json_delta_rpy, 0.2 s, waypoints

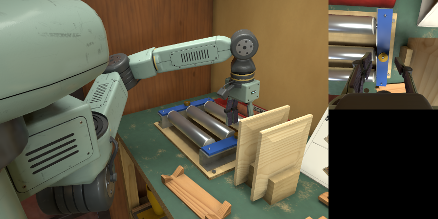R 718 -67 117, 7 -1 -100, -30 -95 -1, 60. Base. Camera 104 -343 477, 65 64 -42, 68 -73 -6

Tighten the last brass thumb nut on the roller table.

{"arm": {"position": {"x": 1.3, "y": -0.4, "z": 29.4}, "rotation": {"roll": -5.7, "pitch": -9.5, "yaw": 16.0}}}
